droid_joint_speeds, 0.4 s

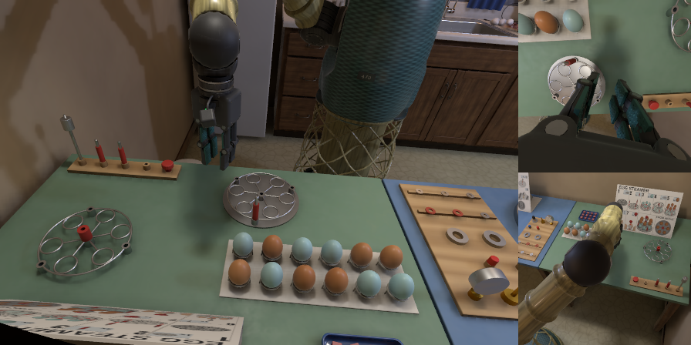R joints 134 25 29 89 -43 -61 29, 830 -231 170, 0 0 -100, 1 -100 0, 30. Torso joints 532. Base. Camera 1285 32 541, -73 -27 -62, -39 92 6

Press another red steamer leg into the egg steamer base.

[0.05, 0.28, -0.14, -0.02, -0.12, -0.05, -0.22, 0.73, -0.001, 0.000, 0.000, 0.000]
